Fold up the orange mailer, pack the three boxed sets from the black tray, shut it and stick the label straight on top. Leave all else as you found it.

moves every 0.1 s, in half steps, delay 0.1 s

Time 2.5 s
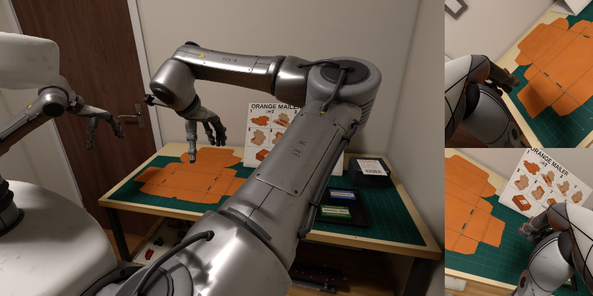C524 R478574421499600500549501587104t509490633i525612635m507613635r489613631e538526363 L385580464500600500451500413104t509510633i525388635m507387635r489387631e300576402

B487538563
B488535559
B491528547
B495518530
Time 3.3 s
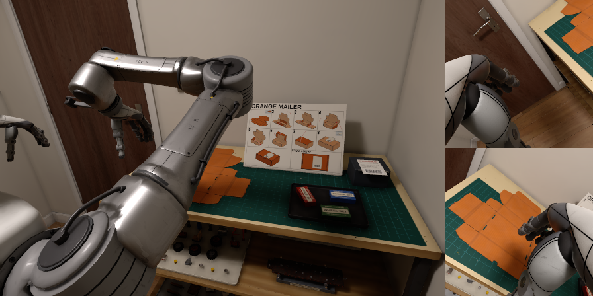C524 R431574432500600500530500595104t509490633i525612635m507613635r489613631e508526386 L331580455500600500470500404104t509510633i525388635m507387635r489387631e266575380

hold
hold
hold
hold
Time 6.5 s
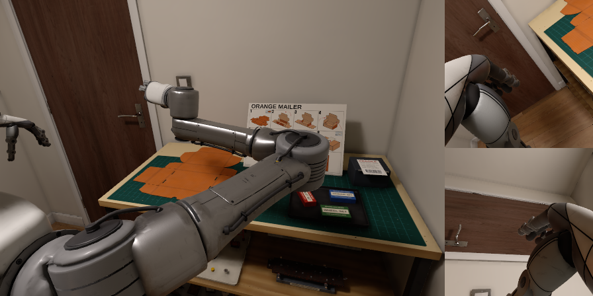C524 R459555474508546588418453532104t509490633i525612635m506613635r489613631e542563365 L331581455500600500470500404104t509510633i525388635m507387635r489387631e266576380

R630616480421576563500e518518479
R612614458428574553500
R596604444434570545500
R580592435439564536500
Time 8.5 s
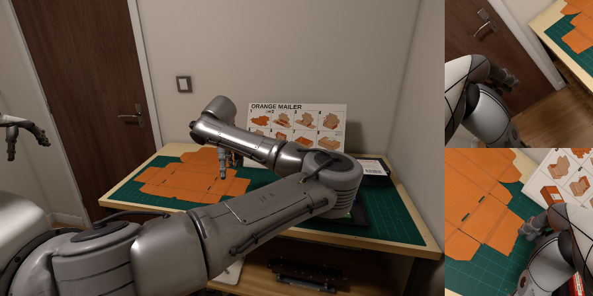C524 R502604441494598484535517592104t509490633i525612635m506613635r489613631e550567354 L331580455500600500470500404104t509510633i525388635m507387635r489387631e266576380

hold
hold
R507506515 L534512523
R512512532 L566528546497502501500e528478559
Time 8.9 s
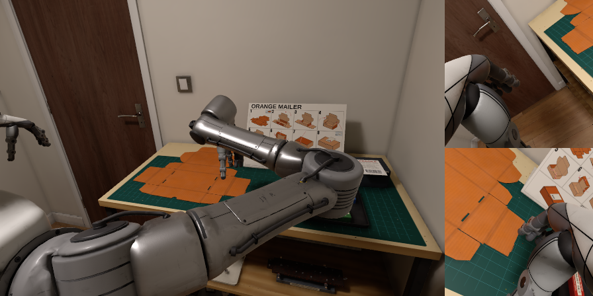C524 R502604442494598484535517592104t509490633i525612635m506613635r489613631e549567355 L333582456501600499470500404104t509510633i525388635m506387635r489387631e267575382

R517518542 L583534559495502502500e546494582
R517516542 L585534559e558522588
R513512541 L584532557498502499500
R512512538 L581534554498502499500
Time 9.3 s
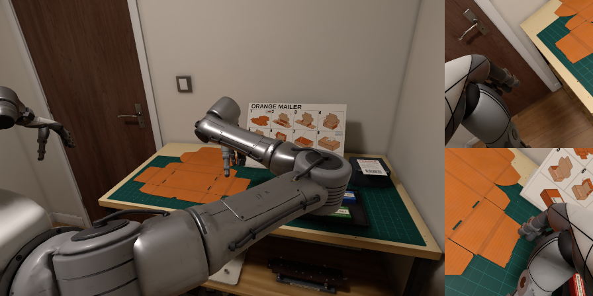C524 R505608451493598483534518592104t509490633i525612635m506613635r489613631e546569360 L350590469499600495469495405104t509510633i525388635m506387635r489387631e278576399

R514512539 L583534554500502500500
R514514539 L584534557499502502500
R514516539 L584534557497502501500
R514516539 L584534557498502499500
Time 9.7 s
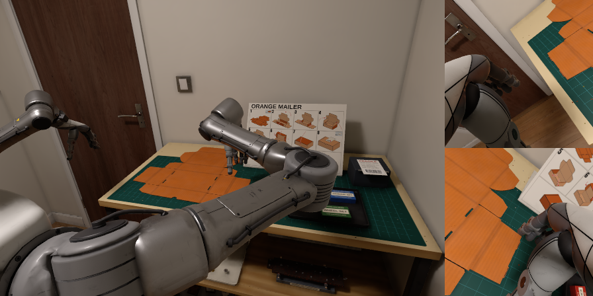C524 R508612460493598483534518592104t509490633i525612635m506613635r489613631e542571365 L367597482497600492468492406104t509510633i525388635m506387635r489387631e295582415

R514514539 L582534556498502499500
R513512541 L582534556499502502500
R513512541 L584534557499502502500
R514516539 L584534557500502500500
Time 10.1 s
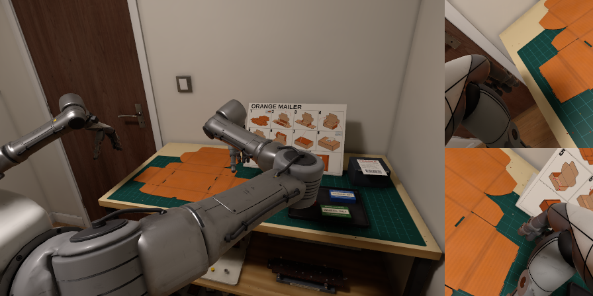C524 R511615470493598483534518592104t509490633i525612635m506613635r489613631e537572371 L384605494496599489467488406104t509510633i525388635m506387635r489387631e313586425

R513520536 L582536556500502500500
R512524532 L582536556497502501500
R507532523 L584534557
R505540515 L582536556500502500500
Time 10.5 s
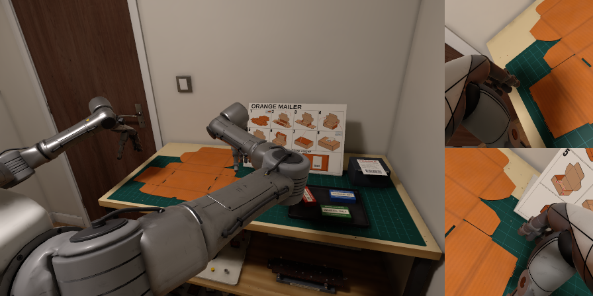C524 R514621477493598483535518592104t509490633i525612635m506613635r489613631e533575375 L402613507495599486466485407104t509510633i525388635m506387635r489387631e333587432

R502546505501500498500 L572548548500502500500
R502544501 L558564539
R498544499 L536584525502500501500
R498542499 L514590509
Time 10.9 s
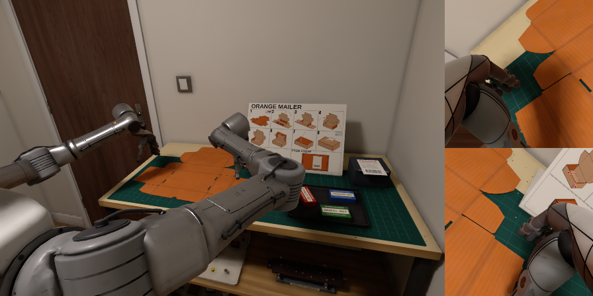C524 R514631478494598483535518592104t509490633i525612635m506613635r489613631e531580376 L414626516494599484466483408104t509510633i525388635m507387635r489387631e350589434

R499526497 L502560501
L499522497
hold
hold
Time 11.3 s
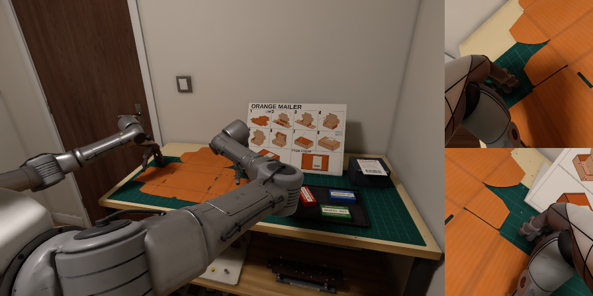C524 R514634478494598483535518592104t509490633i525612635m506613635r489613631e531582375 L414634516494599485466484407104t509510633i525388635m506387635r489387631e350593433

hold
R500498500
hold
hold
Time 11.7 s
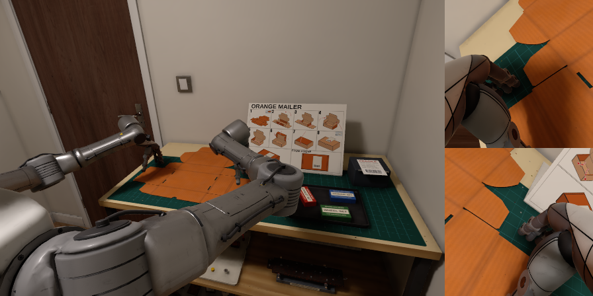C524 R515634479494598483535518592104t509490633i525612635m506613635r489613631e530582376 L414635516494599485466484407104t509510633i525388635m506387635r489387631e350593433

hold
R499510497 L498510495
R499524497 L497522497
R499530497 L499530497
R499532497 L499530497
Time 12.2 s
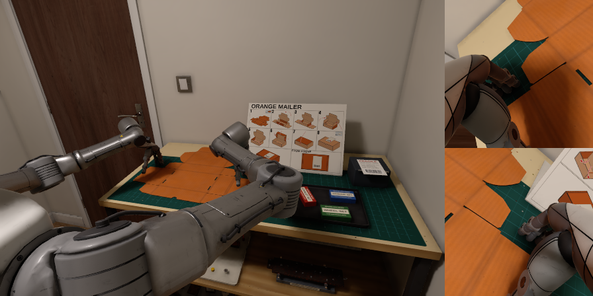C524 R515637479495599485535516592104t509490633i525612635m506612634r489613631e530584375 L414637516495599487465486407104t509510633i525388635m506388635r489387631e350595432

R499532497 L499530497
L500528500
Rm501501502 Lm500499502
hold
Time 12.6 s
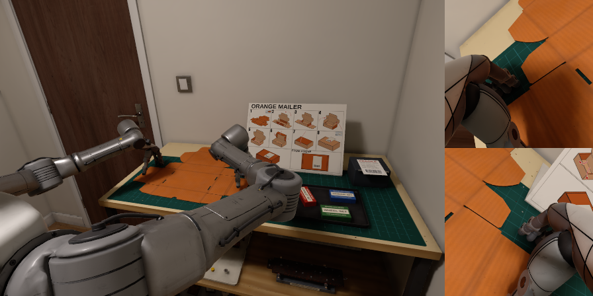C524 R514637479496599488535513593104t509490633i525612635m506611634r489613631e530585375 L414638516495599490465489407104t509510633i525388635m506389634r489387631e350596432

R498526495m501503503 L497524497
R493520489 L491518490m501497503
R487512483m501504503e504492499 L484510484m501497503
R482508479e505492498 L481504481m501498503e480496502
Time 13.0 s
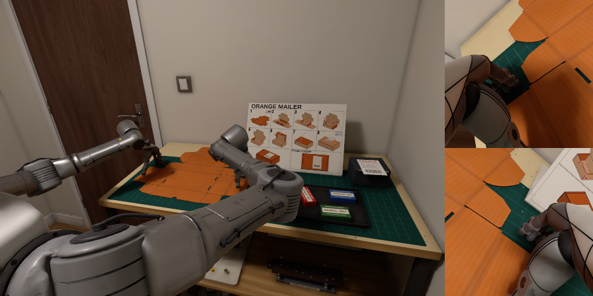C524 R514637478496599488535513593104t509490633i525612635m505616635r489613631e531585374 L413637515495599490465489407104t509510633i525388635m507384635r489387631e348597431

R481502474m503499502 L480500478m500502502
R478502465m504494502 L478500465m498506502
R479504452492496504500m503491502 L476502447493498502500
R481504445m502489502 L477502439m498509502
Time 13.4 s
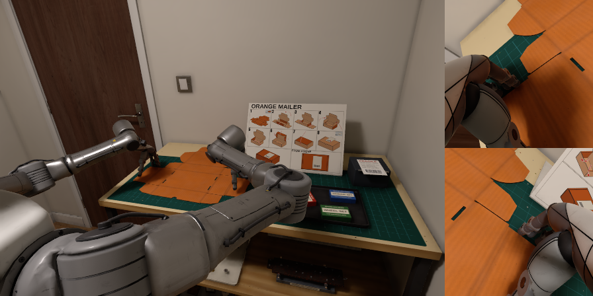C524 R510636472496599486534514593104t509490633i525613635m508620635r489613631e535585370 L410637508495599488465487407104t509510633i525387635m507381636r489387631e339598430

R484504443m500489502 L481504440494498500500m499509501
R485506446494498504500m500490501 L482504443m499509501
R484506448m499492501 L482504443495498502500m500509500
R484506448495498502500m499493501 L479504444495496502500
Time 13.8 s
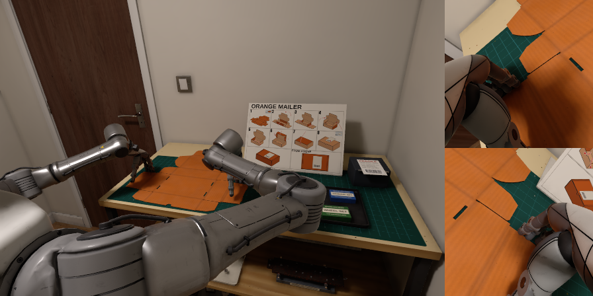C524 R507636461495599486533515593104t509490633i525612635m508613636r489613631e541586363 L406637496495599487466487407104t509510633i525387635m506387636r489387631e330603426

R484506448m499494501 L482504443
R484506448m499494501 L482502443
R484506448495498502500m499495500e516496478 L482502443496498501500m500503500e469506485
R484506448 L479502444m500502500
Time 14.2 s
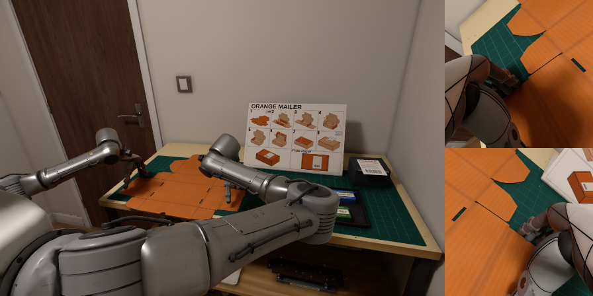C524 R503636451495599486532515594104t509490633i525612635m507611636r489613631e545586357 L402637485496599487468486406104t509510633i525387635m506390636r489387631e322605422

R485506446m499497500 L479502444m500501500
R484504448496498501500 L482502443497498501500m501500500
R484504448m499498501 L482502443m501500500
R484504448495498502500m499499501 L482502443497498501500m500499500
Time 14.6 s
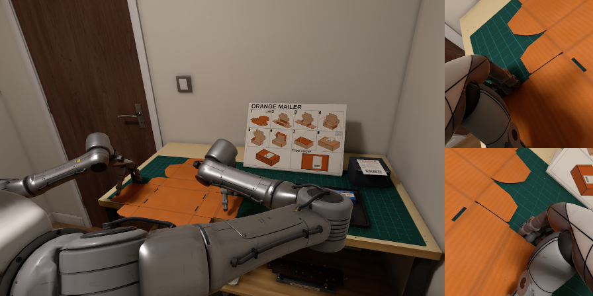C524 R500637441496599485531515594104t509490633i525612635m506610635r489613631e548586352 L398637473496599487469486406104t509510633i525387635m507389635r489387631e315608418

R485504450495498502500m500499501 L482502447
R490504467m500499501 L488502466
Lm500499501
R499506496 L499502497
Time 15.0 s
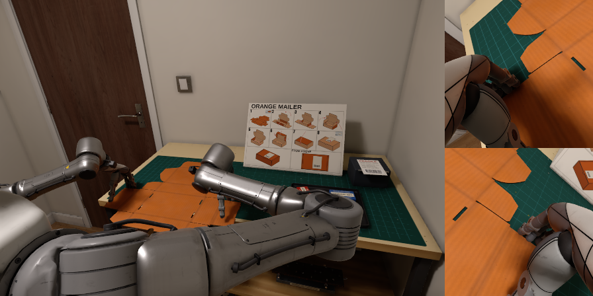C524 R498636434495599485530516594104t509490633i525613635m506612636r489613631e550586348 L396637466496599487470486406104t509510633i525387635m507388635r489387631e311609415

Rm501499500
L500502500
R502506501 L501502504 B498500500
R503506510 L503502510m500498500 B494500500
R504506514 L505504515497498501500 B491500500
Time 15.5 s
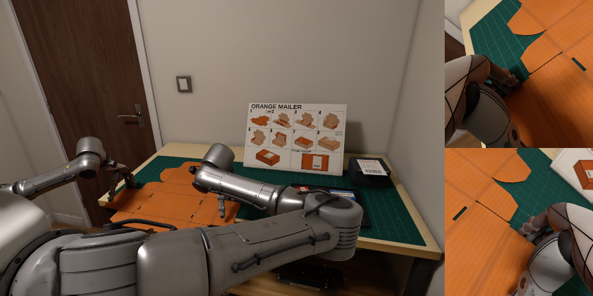C524 R498636435495599484530516594104t509490633i525613635m506611635r489613631e549586348 L396637467496599486470486406104t509510633i525387635m507390636r489387631e312609415

R505504515m501501501 L505504517 B489500500
R505506517 L504504518m500497500 B489500500
R504506514m500500501 L504504514 B491500500
R502506507m500500501 L503504510 B495500500
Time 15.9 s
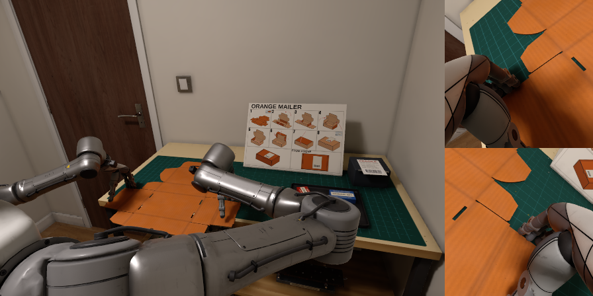C524 R498636434495599484530516594104t509490633i525613635m507613635r489613631e547586346 L396637466495599486471485406104t509510633i525387635m507387635r489387631e313608412

hold
hold
Li500501500
Lm500497500
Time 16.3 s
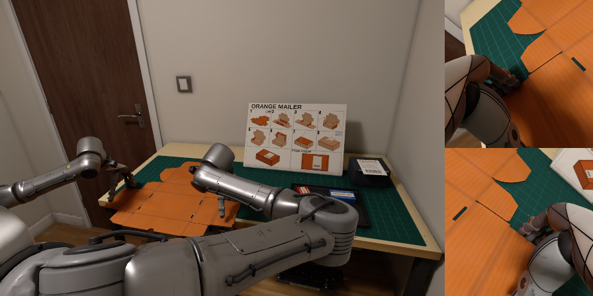C524 R498636434495599484530516594104t509490633i525613635m506612636r489613631e547586346 L396637466495599486471485406104t509510633i525387635m506388635r489387631e313608412

hold
Rm501501501
hold
hold
R497466501500500500500m501501500 L498462506501504498500m500496500
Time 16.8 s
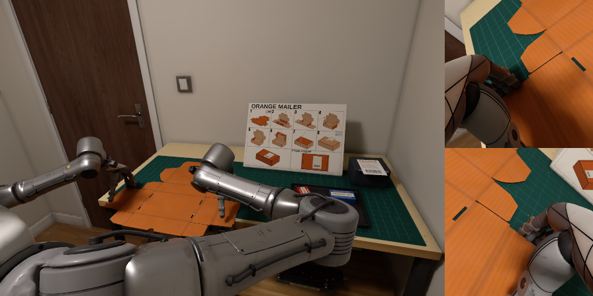C524 R498636434495599485530516594104t509490633i525613635m506612636r489613631e547586346 L396637466495599486471486406104t509510633i525388635m506388635r489387631e313608412

R490436503500498500500 L497430516503510497500
R467446493500492500500m500500499 L490438522506520494500m500501500
R441480480500488500500 L485474524509530493500
R429500478500486500500 L481492529510532491500
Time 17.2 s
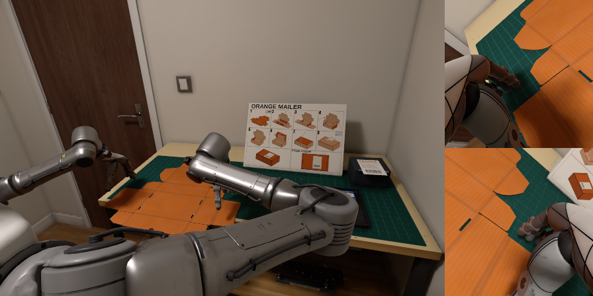C524 R492628433496599485525515596104t509490633i525613635m507613635r489613631e546583349 L395627471497600491457491410104t509510633i525388635m506386635r489387631e310602413

R429506478500486500500 L484498535510534491500m500501500
R429508478502484501500 L485498537510534491500
R431508478502484501500 L487500536510534491500
R431508478500486500500e477512528 L489498537510534489500
